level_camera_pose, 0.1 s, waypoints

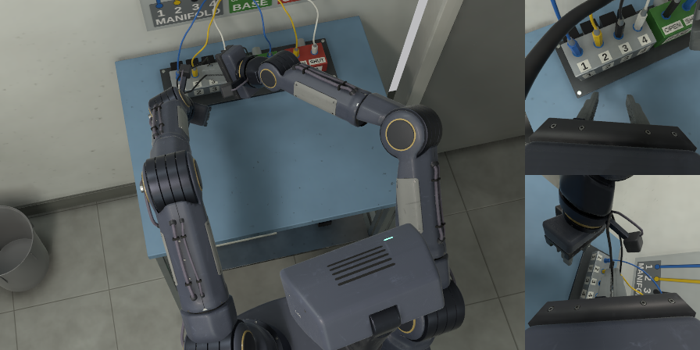R -115 1371 858, -70 62 36, -39 -75 54, 3. L -159 1500 826, 15 89 43, 96 -2 -30, 50. Base. Camera 1543, 0 92 40, 100 0 0
R471843465430562536461425554003 L460875456515589543596498470050 B500500500

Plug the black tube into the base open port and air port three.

R472840466428560533464426557000 L462876457515589544596499470050
